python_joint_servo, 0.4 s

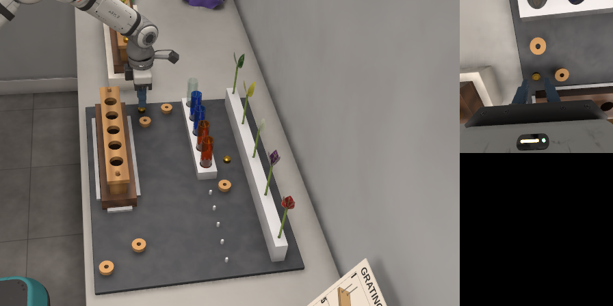R joints -29 49 87 0 44 29, 593 300 62, -1 0 -100, 0 -100 0, 32. Torso joints 562. Base. Camera 481 -999 1154, 21 68 -70, 98 -20 9
arm.servo_j([-0.511, 0.859, 1.514, 0.005, 0.772, 0.507])
arm.gripper.move(0.032)
torso.move(0.562)
base.move(0.000, 0.000, 0.000)

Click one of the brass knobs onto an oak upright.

arm.servo_j([-0.511, 0.864, 1.515, 0.006, 0.762, 0.505])
